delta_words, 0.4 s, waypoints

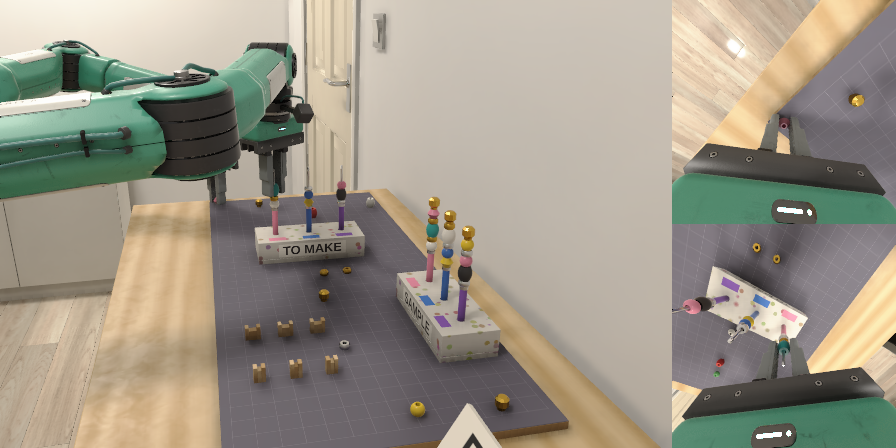R -108 311 1010, 0 100 0, -64 0 -77, 18. L -267 425 1300, 1 100 -1, 72 -1 -69, 16. Base. Camera 450, 0 35 94, 100 0 0

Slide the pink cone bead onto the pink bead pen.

R right 0 open 14 L right 0 tipaway 0 close 4 B500500500
